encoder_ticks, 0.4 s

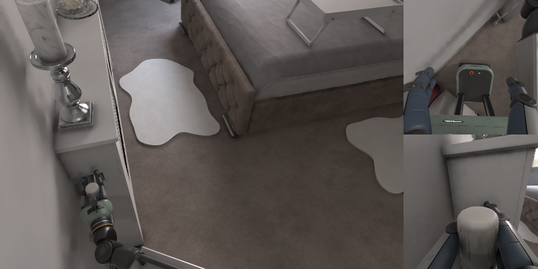R joints -5 73 228 70 43 26, 869 -252 773, 83 -56 1, -56 -83 0, 23, tips 0 -5 154, 12 33 158, -12 38 158. L joints -13 116 65 0 -115 103, 479 74 926, 1 0 -100, 0 -100 0, 126, tips 0 75 145, 12 -74 147, -12 -74 147. Torso joints 452. Camera 347 34 1612, 28 -59 -76, -88 -47 5
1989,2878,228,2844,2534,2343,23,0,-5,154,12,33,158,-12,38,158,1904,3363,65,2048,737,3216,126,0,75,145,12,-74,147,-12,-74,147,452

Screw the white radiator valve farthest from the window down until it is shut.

2076,2868,192,2296,2267,2836,1,0,52,117,12,-14,148,-12,-16,147,1905,3363,65,2048,737,3215,126,0,75,145,12,-74,147,-12,-74,147,452
